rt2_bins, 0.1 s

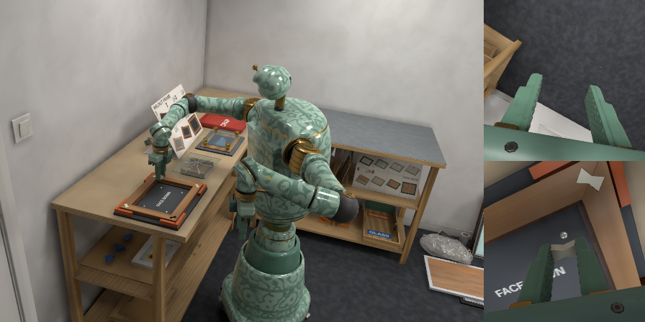R 502 -210 70, 0 0 -100, -73 -68 1, 23. L 371 409 209, 1 0 -100, 25 97 1, 46. Base. Camera 800 1340 978, -36 -81 -46, -93 35 9

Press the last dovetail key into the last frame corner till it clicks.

0 128 150 128 129 128 115 255 128 128 128 128 128 128 149 128 128 128
